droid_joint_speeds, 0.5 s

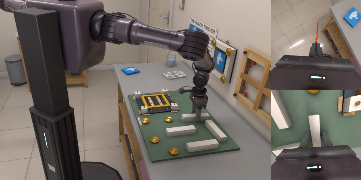R joints 67 83 -99 91 -58 -3 -33, 366 -497 39, 0 0 -100, 76 64 0, 46. L joints -29 97 16 126 -58 -21 135, 440 362 197, 41 8 -91, 18 -98 0, 3. Torso joints 761. Base. Camera -651 -784 725, 74 48 -47, 55 -84 1

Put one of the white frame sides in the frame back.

[0.00, -0.01, 0.00, -0.01, -0.01, 0.00, 0.00, 0.95, 0.00, 0.00, 0.00, 0.00, 0.00, 0.00, 0.00, 1.00, 0.000, 0.000, 0.000, 0.000]
